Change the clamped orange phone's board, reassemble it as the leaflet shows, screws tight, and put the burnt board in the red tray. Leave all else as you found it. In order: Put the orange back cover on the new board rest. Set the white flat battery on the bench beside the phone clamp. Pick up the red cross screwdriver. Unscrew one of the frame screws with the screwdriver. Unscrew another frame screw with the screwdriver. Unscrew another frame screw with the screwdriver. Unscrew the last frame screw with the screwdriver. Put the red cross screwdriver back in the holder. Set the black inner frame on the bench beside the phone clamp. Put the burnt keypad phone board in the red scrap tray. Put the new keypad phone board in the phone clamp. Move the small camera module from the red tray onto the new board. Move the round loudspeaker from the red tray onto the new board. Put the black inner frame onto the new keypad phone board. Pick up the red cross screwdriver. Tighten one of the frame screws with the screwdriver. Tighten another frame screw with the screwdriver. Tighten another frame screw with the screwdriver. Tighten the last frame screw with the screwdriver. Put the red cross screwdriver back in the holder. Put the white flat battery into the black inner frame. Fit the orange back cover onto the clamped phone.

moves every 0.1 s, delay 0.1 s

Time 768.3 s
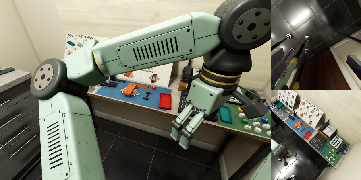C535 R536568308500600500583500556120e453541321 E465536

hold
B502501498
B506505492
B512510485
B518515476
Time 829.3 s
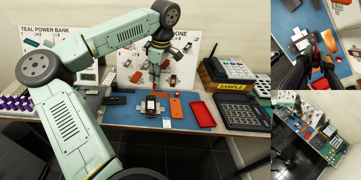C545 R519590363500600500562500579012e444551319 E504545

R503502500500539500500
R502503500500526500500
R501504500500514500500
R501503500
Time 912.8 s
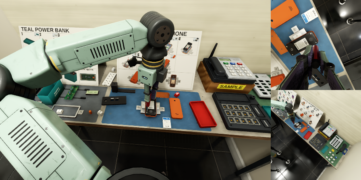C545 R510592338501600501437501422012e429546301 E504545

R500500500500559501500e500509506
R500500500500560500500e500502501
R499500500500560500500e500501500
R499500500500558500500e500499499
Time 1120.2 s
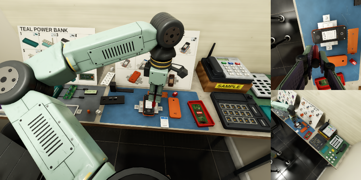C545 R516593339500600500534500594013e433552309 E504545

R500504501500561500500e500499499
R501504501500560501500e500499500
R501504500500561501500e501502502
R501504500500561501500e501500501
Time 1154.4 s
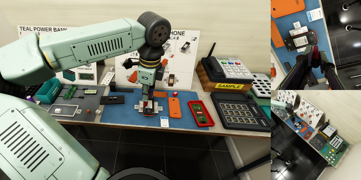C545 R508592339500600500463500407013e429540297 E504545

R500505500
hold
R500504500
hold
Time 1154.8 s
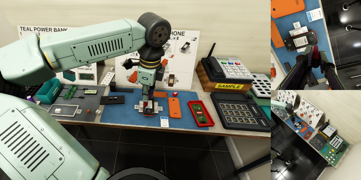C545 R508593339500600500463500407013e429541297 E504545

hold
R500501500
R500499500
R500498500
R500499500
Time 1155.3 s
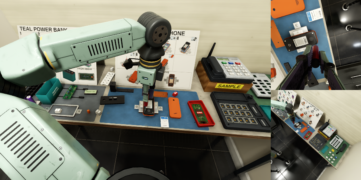C545 R508592339500600500463500407013e429540297 E504545

R499502500
R499505500
R500504500
hold
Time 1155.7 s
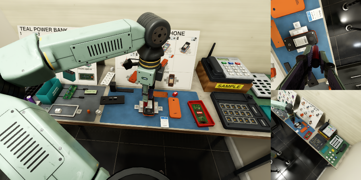C545 R508593339500600500463500407013e428541297 E504545

hold
R500503500499523500500
R499503500499547500500e496528514
R499503500499558500500
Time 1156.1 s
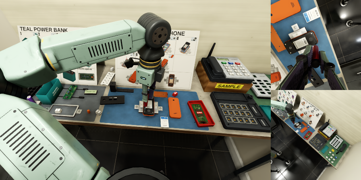C545 R508593339500600500444500417013e428542298 E504545

R499503499500559499500e497523509
R499503499500559500500e498510503
R499503500500560500500e499501499
R499503501499560500500e500501500
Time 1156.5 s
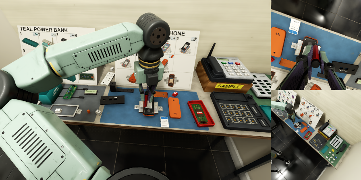C545 R507593339500600501401500487013e427551302 E504545

R499503501499560500500e499504501
R499503500499560500500e500501500
R499503500500560500500e500500499
R499503501499560500500e500500500
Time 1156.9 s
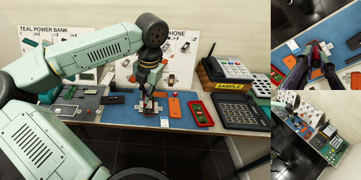C545 R507593340500600501426500567013e427551302 E504545

R500503501499559501500e500500501
R500503501499560501500e501503503
R500503501500561501500e501500501
R500503501500559500500e502503503
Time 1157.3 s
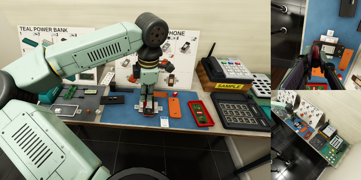C545 R507593340500600500502500600013e427551302 E504545

R500503501500560500500e502501502
R501503501500560501500e501500502
R501503501500561501500e502501503
R501503501500560501500e502499502
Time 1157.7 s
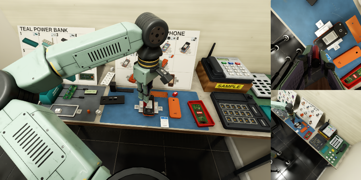C545 R507593340500600500584500555013e427552303 E504545

R501503500500559500500e501499500
R501503500500561500500e501499500
R501502500500556501500e501501502
R501500500500535501500e501499501
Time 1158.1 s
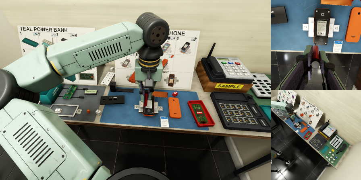C545 R508593340500600500599500484013e427551302 E504545

R500498500500514500500
R500497500
R500497500500497500500
R500498501500476500500
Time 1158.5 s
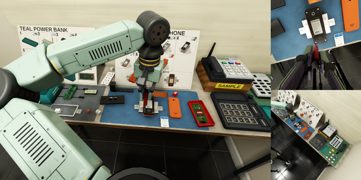C545 R508592340500600500593500464013e428551303 E504545

R499499501500455500500
R499500500500443500500
R499500500500441500500e500484490
R499500500500441500500e499498498
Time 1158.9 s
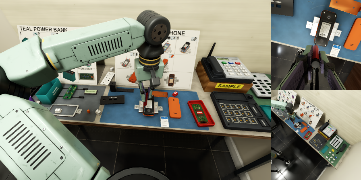C545 R508592340500600500596500526013e428543299 E504545

R498500500500440499500e499498497
R499500499500441500500e499499498
R499500499500440500500e499501499
R500500499500441500500e499501499
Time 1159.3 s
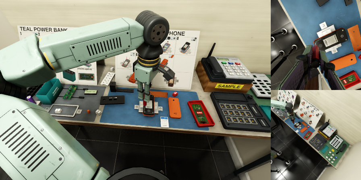C545 R507592340500600500534500594013e428542298 E504545

R499500499500440500500e499501499
R500500499500441500500e499503501
R500500499500441500500e500497498
R500500499500440500500e500498499
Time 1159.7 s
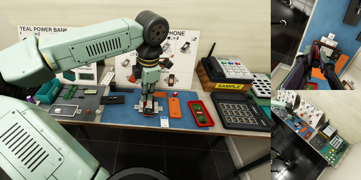C545 R507592340500600500451500587013e428542297 E504545

R500500498500440500500e500501500
R501500499500441500500e500500500
R501500499500440500500e501500501
R501500499500441500500e500504503
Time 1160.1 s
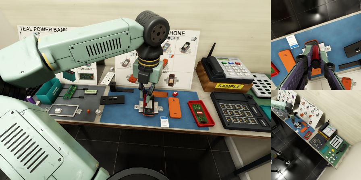C545 R507592339500600500404500529013e428542297 E504545

R501500500500442500500e500502502
R501500501500441500500e501498500
R502500500500441500500e502495499
R502500500500441500500e501501502
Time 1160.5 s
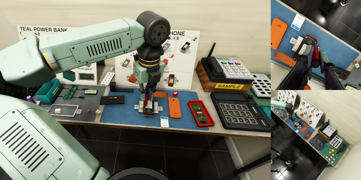C545 R508592339500600500421500439013e428542297 E504545

R501500501500444500500e501496499
R500501501500464500500
R500502500
R500504499500498500500
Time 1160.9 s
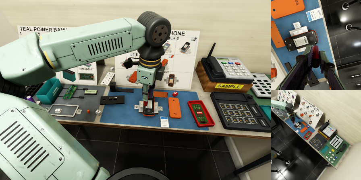C545 R508592339500600500463500407013e429540297 E504545

R500505500
hold
hold
R500503500500524500500
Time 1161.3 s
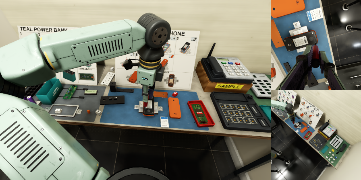C545 R508593339500600500463500407013e429540297 E504545

R499503499500548500500
R499503500500559500500e496532515
R499503500499561500500
R499503500499560500500e498516507
